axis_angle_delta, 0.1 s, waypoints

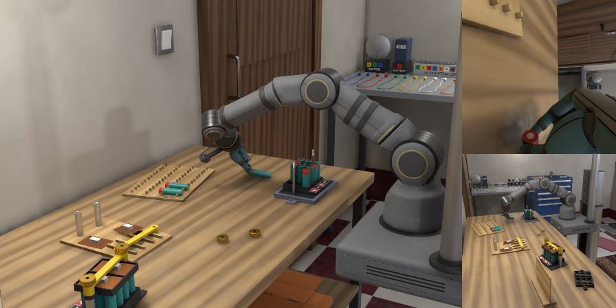R 545 -98 26, -47 -27 -84, 50 -87 0, 6, tips 13 26 105, 13 52 105, 6 37 56. Base. Camera -227 1263 573, 50 -81 -30, -86 -52 -3

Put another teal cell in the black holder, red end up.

position: 0.0 0.0 1.5; rotation: 0.50 -0.86 0.00 16.1; gripper: 0.0; thumb: 0.1 1.1 -0.3; index: 0.2 -0.9 -0.3; middle: 0.0 0.0 -0.2
base: 0.0 -0.1 0.0
